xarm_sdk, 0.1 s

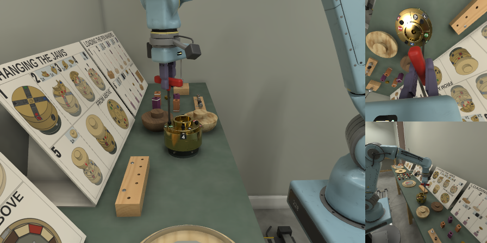R 518 -127 188, 0 0 -100, 60 80 0, 15. Camera 493 474 350, -2 -92 -40, -100 3 -1
arm.set_servo_cartesian([517.5, -126.6, 188.2, -179.9, 0.2, 143.3])
arm.set_gripper_position(172)

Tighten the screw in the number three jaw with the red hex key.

arm.set_servo_cartesian([519.6, -129.6, 187.2, -180.2, -0.2, 116.8])
arm.set_gripper_position(0)
